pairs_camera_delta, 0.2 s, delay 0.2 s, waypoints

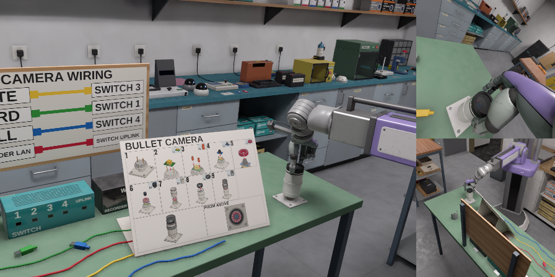R 277 88 1216, -7 94 33, 42 -27 86, 63, tips 15 8 122, 24 86 123, 6 86 123, -8 30 75, -18 31 67. Base. Camera 604, 8 -94 -35

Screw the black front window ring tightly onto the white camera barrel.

position x=-2 y=+0 z=-2 rotation rx=+4.7 ry=-53.4 rz=-18.9 grip=+1 thumb thumb_x=+0 thumb_y=-1 thumb_z=+0 index index_x=+0 index_y=+1 index_z=+0 middle middle_x=+0 middle_y=-1 middle_z=+0 ring ring_x=+0 ring_y=+1 ring_z=+2 little little_x=+0 little_y=+1 little_z=+4 | base forward=+0 left=+0 turn_left=+0.0
